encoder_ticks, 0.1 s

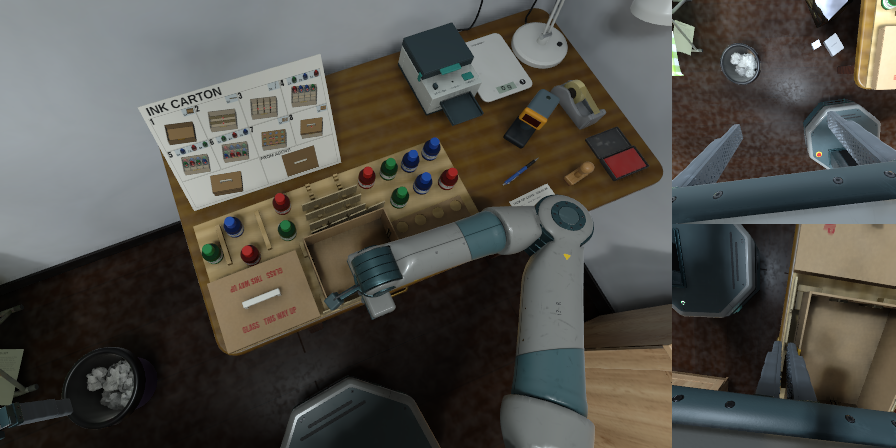R joints 76 50 -81 133 -97 95 -3, 446 -221 82, -1 0 -100, 99 -11 -1, 8. L joints 106 66 -81 113 105 -108 50, 498 393 299, 0 0 -100, 0 -100 0, 128. Torso joints 604. Base. Camera 358 -89 993, 28 -16 -95, -48 -88 1
2912,2620,1132,3557,941,3130,2019,8,3251,2794,1124,3333,3248,815,2622,128,604,0,0,2048

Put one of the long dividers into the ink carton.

2905,2620,1121,3554,925,3121,2016,9,3250,2794,1123,3334,3248,816,2622,128,605,0,0,2048
